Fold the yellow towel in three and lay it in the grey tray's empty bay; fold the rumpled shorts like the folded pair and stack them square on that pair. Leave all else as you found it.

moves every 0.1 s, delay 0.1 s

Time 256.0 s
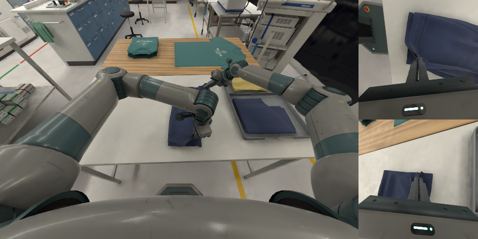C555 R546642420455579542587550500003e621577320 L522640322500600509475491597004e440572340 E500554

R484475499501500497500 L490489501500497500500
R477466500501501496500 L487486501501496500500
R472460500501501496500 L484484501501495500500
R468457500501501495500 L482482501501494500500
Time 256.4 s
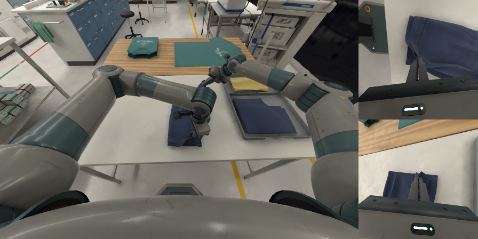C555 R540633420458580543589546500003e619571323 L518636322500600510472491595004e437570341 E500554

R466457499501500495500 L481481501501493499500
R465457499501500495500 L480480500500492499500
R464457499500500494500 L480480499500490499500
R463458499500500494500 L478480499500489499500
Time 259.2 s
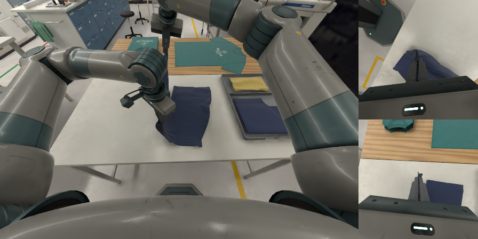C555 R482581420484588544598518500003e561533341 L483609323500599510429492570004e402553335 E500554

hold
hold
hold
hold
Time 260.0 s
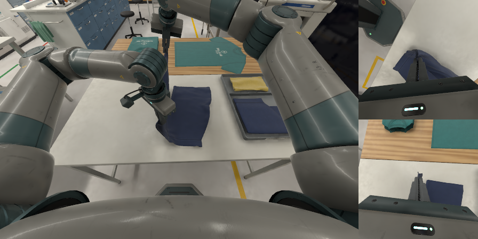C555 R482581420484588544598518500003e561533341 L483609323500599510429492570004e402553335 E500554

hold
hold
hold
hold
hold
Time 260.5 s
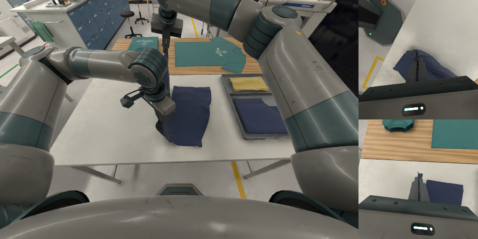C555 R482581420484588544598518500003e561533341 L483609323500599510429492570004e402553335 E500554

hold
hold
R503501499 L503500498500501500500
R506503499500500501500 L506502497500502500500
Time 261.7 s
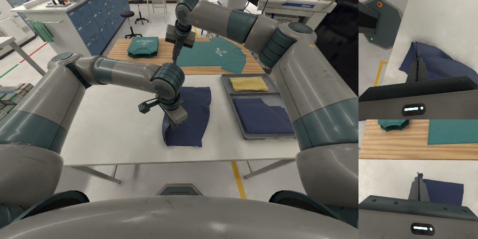C555 R496593421477587544597526500003e580543341 L496619322500599510444492582004e416561339 E500554

R527524499500500505500 L524522497500512501500
R528524499500500505500 L523521498500511501500
R528524499501500505500 L523521498500511501500
R528524500501500505500 L522520498500511501500
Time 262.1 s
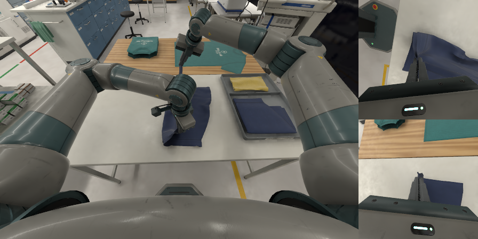C555 R504601421472586544595531499003e588549339 L503626321500600510454491589004e422565340 E500554

R527524499500500505500 L521519499500512501500
R526524499500500506500 L520518499500512501500
R527524499500500506500 L519517499500511500500
R527524500500500506500 L517515498500511500500
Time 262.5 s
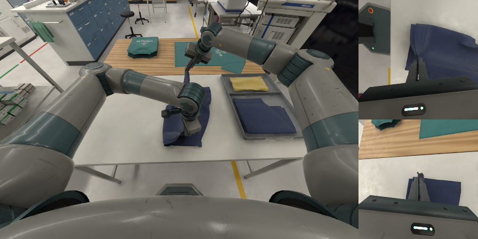C555 R515611421466583544593538500003e601558335 L511634321500600510469491595004e431569340 E500554

R527524499500500506500 L516514498500509500500
R526524499501500506500e523519487 L514513498500508501500
R526524499501500507500 L513513499500506501500
R527524499500500507500 L513511499500506500500
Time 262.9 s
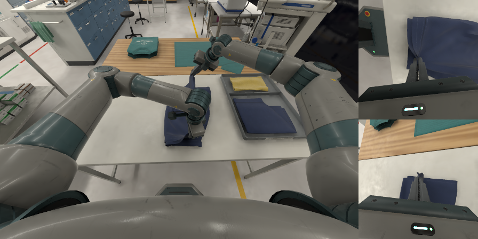C555 R523618421461581544590543500003e608563331 L516639321500600510477491597004e435571340 E500554

R527524499500500507500 L511510499500506500500
R526524499500500507500 L509508499500506500500
R526524499500500507500 L507507498500505500500
R525523499501500507500 L506505498500504500500
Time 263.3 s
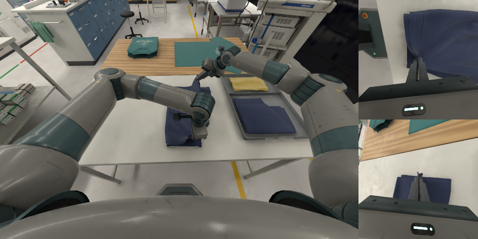C555 R533628421454577543586552500003e617572325 L520643321500600510485491598004e439574340 E500554

R525524499501500507500 L504504499500503500500
R526524498500500506500 L503504499
R526524498500500506500 L502503499500502500500
R525524498500501506500 L502503499
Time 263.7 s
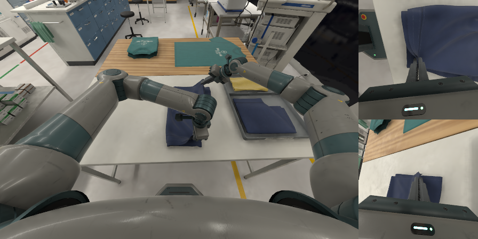C555 R541636421448574543582557500003e621577321 L521644321500600510487490599004e441574340 E500554

R522521498501501506500 L501501499500502500500
R518518497501501505500 L501501498
R514513498500500504500
R510508498
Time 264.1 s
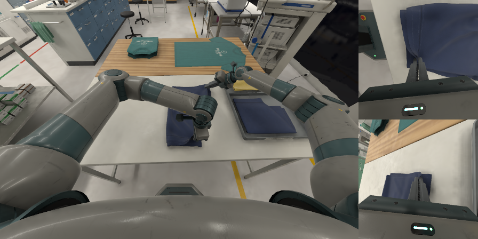C555 R549644421443570544578563500003e624584315 L522645321500600510489490599004e441575340 E500554

R505504499 L499499499
hold
hold
hold
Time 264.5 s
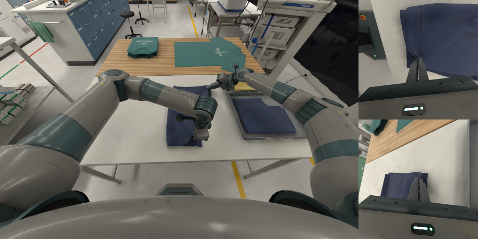C555 R550645421443569543577564500003e625585315 L522645321500600510489490599004e441575340 E500554

R499499499500500500511 L499499499501501499512
hold
hold
L499499499500500500500
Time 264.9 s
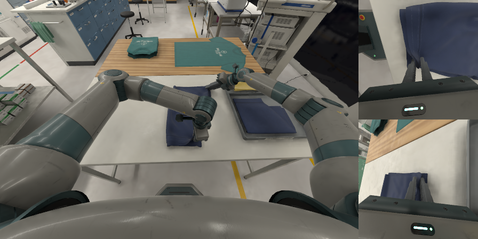C555 R550645421443569543577564499014e625585315 L522645321501599510490490599016e441575340 E500554

hold
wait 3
R501498499 L499499497500500500505
R504497499501500500506 L500499494500500500515
R508495499 L500499489
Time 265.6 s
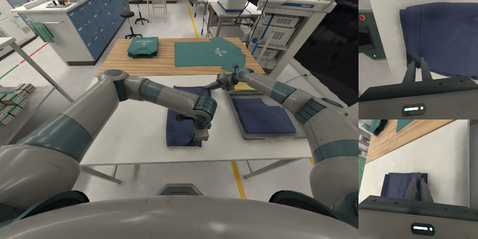C555 R551645421443569543577564500014e625585314 L522645321500599510490490599030e441575340 E500554

R512494498500500500506 L501499485500499500504
R518493498 L501498479
R523492498500500500504 L501498474
R525491498 L501497471
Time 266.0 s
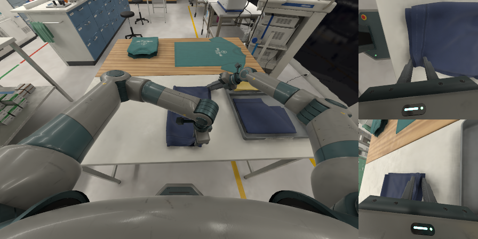C555 R554644421442569544577564500025e626585313 L522645317500599510489490599035e443575340 E500554

R524491497501500499504 L500497472
R518490496501499497500 L499496480499497500500
R513488495501498494505 L497494489499494500506
R507485493502496492500 L495490496499490499500
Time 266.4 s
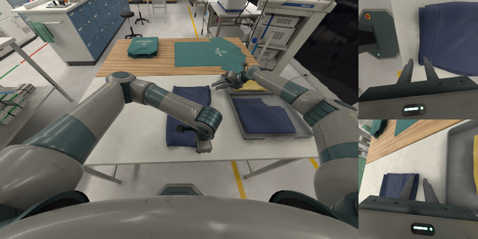C555 R563641420443570544578563501038e630582311 L523644308500600510487490599036e447577339 E500554

R504482491503495490504 L493487499499489499500
R503479487503495490500 L490483502500488499500
R503476485503495490503 L488480504500488499504
R502476485502495491500 L487479506500489499500
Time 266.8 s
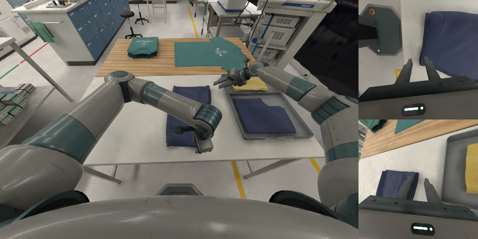C555 R565636417448574543583555506042e633578310 L521640308500600509476491597041e446575339 E500554

R502478486502496492500 L488481507499490499500
R500483489501497494500 L490485507500493499500e487496501
R500488492501498496500 L492489505500495500500
R499492495
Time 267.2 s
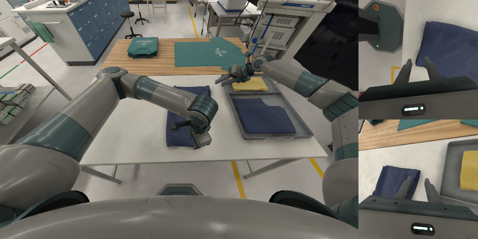C555 R566629413454578543588546512045e637572308 L517634311500600509464492593045e440572340 E500554

R500496497500499499500
hold
hold
R498498499
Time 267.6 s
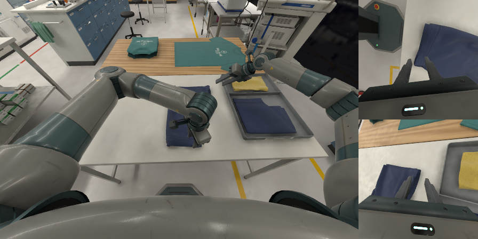C555 R566627412454578542589545513045e637571308 L516633311500600509463492592045e440572340 E500554

L499499499
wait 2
R499498496501499499500 L497498500500498499500
R499496492501498498500 L495497501500495499503
R499494485501496496500e504492497 L492496502500491499500e490491502
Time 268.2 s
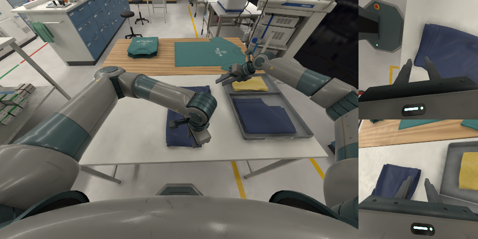C555 R566627412455578543589544513045e637571308 L516632311500600509462492592046e440572340 E500554

R499492479500495494500 L489495503500488499500e487481503
R499490472500493492500 L485494505500484499500e484482502
R499489467500491491500 L482493506500480498503e479491500
R497488464501490490500 L481493506500477498500e478497499
